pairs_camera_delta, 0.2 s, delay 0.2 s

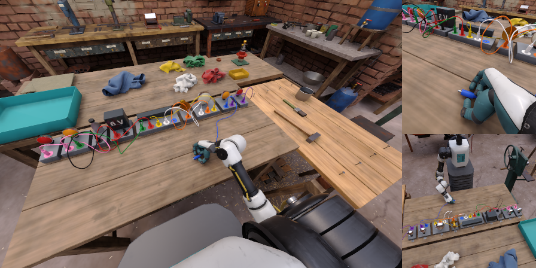R -21 120 668, -46 75 48, -53 -66 52, 13, tips 17 27 106, 18 66 108, 6 44 75, -10 41 66, -21 40 59. Base. Camera 1391, 3 -63 -77

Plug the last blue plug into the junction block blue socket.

position x=+0 y=+1 z=+1 rotation rx=-0.1 ry=+0.0 rz=+0.0 grip=-1 thumb thumb_x=-1 thumb_y=-1 thumb_z=+0 index index_x=+0 index_y=+0 index_z=+0 middle middle_x=+1 middle_y=+0 middle_z=+0 ring ring_x=+0 ring_y=+0 ring_z=+0 little little_x=+0 little_y=+0 little_z=+0 | base forward=+0 left=+0 turn_left=+0.0
